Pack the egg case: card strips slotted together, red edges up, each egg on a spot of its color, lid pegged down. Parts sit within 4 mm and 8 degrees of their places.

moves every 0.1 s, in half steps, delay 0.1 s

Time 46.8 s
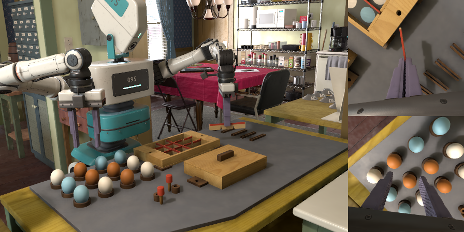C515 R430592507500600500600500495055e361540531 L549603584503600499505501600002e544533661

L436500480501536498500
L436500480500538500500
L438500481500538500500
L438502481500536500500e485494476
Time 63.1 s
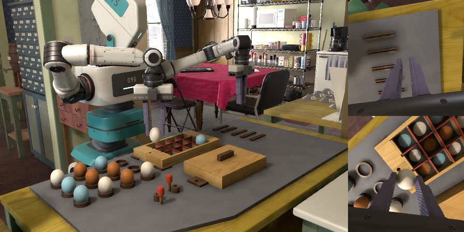C515 R483595544499600500600501494039e410524533 L574592635500600500575500566016e549541704

R579500578e582492537
R579500578e581496543
R577502577e580500549
R573510575e577508552
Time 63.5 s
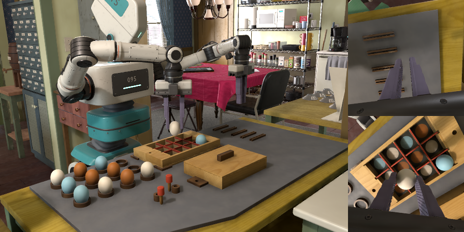C515 R500595561499600500600501494039e429522542 L574592635500600500575500566016e549540704

R567518569e569514550
R544526546
R519530519
R505520503
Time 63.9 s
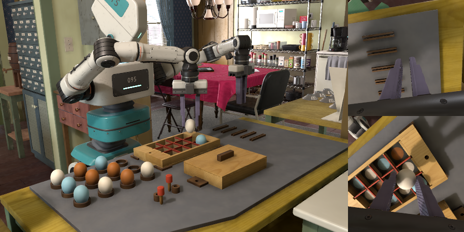C515 R514599576499600500600501494039e443524552 L574592635500600500575500566016e549541704

hold
R500500500
hold
R500502500
R499514497
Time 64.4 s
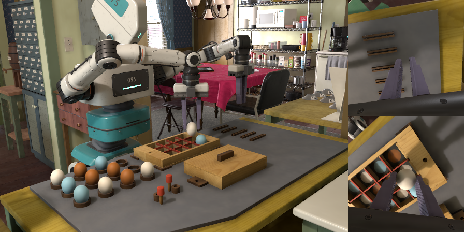C515 R515602576500600500600500494039e444526552 L574592635500600500575500566016e549541704

R499528497
R499534497
R500534500
R500526500
